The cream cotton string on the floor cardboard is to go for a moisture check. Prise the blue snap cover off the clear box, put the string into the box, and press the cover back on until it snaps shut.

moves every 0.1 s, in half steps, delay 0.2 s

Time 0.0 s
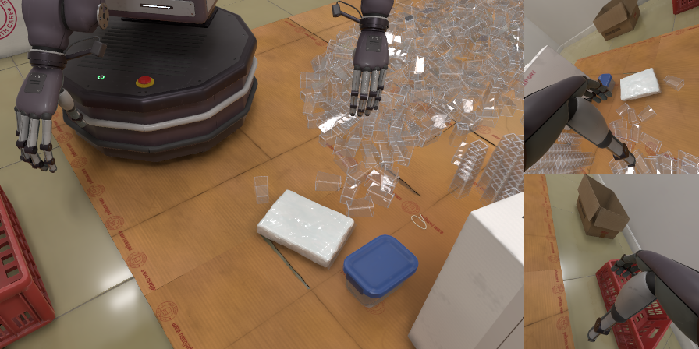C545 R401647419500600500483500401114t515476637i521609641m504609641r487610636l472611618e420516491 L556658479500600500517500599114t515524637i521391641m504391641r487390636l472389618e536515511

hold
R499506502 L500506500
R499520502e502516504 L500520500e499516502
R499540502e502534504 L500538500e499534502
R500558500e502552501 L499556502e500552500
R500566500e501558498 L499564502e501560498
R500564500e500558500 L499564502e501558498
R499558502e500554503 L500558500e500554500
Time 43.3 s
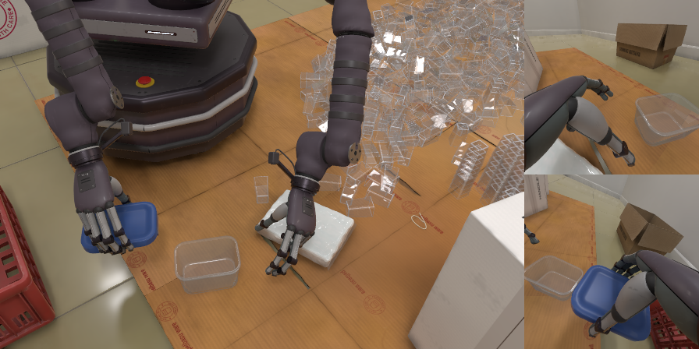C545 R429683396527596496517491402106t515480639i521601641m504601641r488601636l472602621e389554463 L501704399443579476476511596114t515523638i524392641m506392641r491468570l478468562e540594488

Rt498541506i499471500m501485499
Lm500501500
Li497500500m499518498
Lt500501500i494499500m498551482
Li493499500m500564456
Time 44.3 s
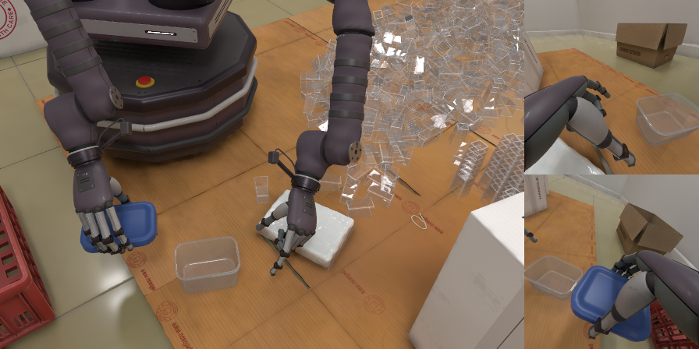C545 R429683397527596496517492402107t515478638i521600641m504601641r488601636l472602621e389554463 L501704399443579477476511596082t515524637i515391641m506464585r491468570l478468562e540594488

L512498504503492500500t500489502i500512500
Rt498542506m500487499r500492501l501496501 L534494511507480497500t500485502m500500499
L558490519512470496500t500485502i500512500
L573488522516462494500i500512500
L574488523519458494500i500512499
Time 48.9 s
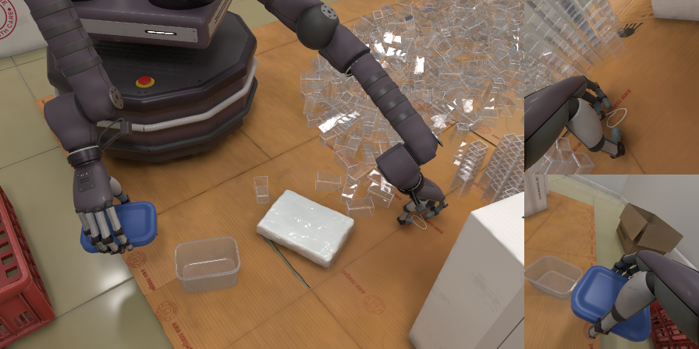C545 R429683397527596496517492402106t515479639i521600641m504600641r487601636l472602621e389554463 L599726435500600500406500466023t515486621i516431622m506465580r491468570l478468562e529621489

hold
Lt501496501i500504501
hold
Lt501496500i501505500
Lt501496500i501505500
Li501505500
Lt500500501i500504501
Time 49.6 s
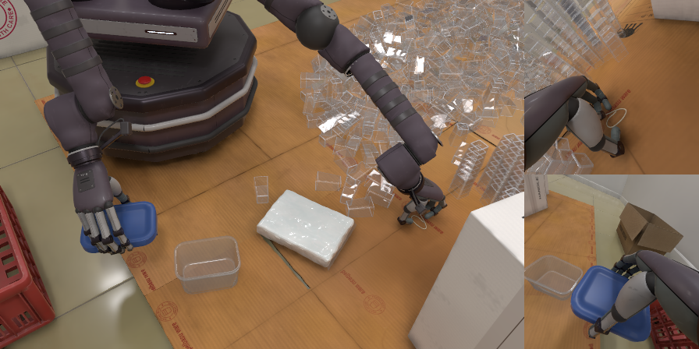C545 R429683397527596496517492402106t515479639i521600641m504600641r487601636l472602621e389554463 L599726435500600500406500466019t514484621i516435622m506465580r491468570l478468562e529621489

Lt500502501i500504501
Li500504501
Li500504501
Li500504500
Li501505500
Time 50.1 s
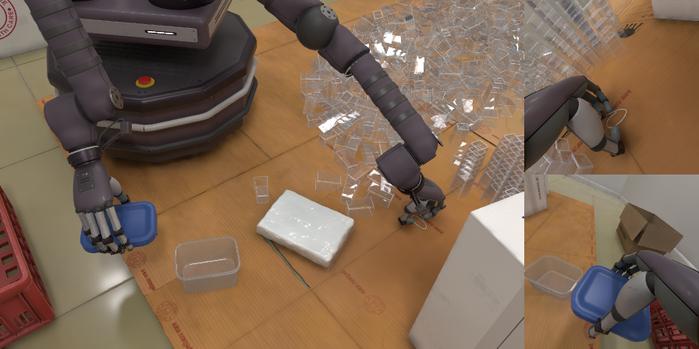C545 R429683397527596496517492402106t515479639i521600641m504600641r487601636l472602621e389554463 L600726435500600500406500466015t515484621i516442622m506465579r491468570l478468562e529621489

hold
Li500504500
Li500504500
Li500504500
Li500504500
Li501504500
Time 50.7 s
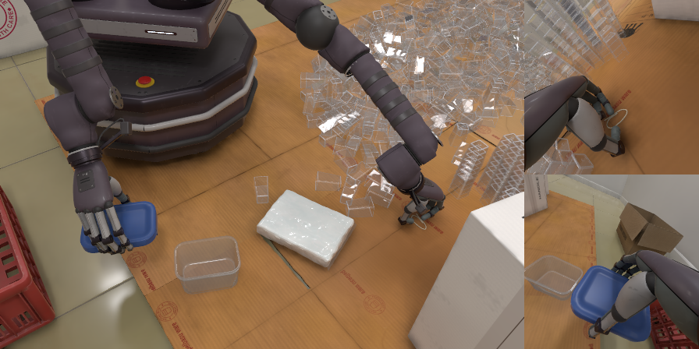C545 R429683397527596496517492402106t515479639i521600641m504600641r487601636l472602621e389554463 L600726435500600500406500466012t515484621i517448622m507465579r491468570l478468562e529621489

Li501504500
Li500504500
Li500504501
Li500504501
Li500504501
Li500505500
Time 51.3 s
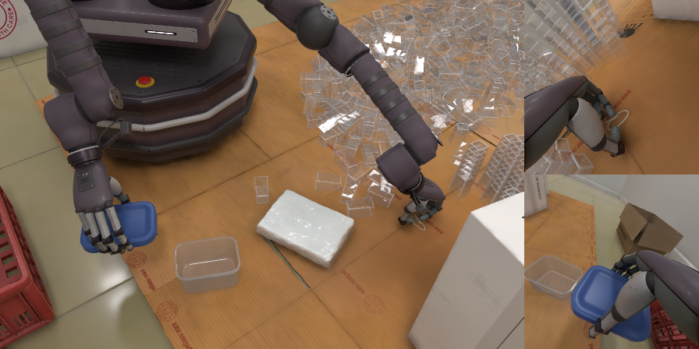C545 R429683397527596496517492402106t515479639i521600641m504600641r487601636l472602621e389554463 L600726435500600500406500466010t515484621i518454623m507465579r491468570l478468562e529621489

Lt500498500i500501500
Lt500497500i500501499m500499498r500500497l500500498
Lt500497500i500501499m500500496r500500496l500500497
L497506500t500498500m500500496
Li500501500m500500496r500499497l500499497
hold
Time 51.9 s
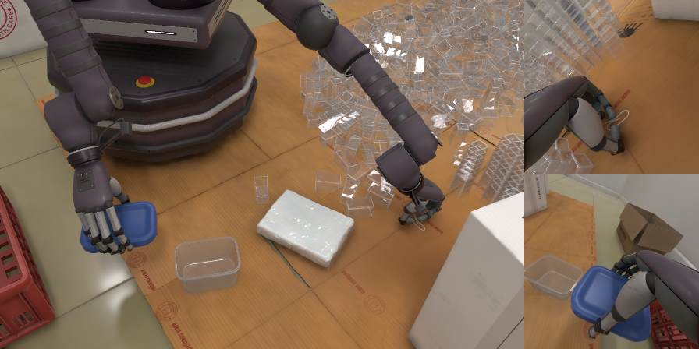C545 R429683397527596496517492402106t515479639i521600641m504600641r487601636l472602621e389554463 L599726435500600500406500466005t515481621i518456621m507465576r491468566l478468560e529621489

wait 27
Lt500498500i500501500m500499499r500499498l500499499
Lm500499498l500499498
Li500502500
Lt500499501m500500498r500500499
hold
hold
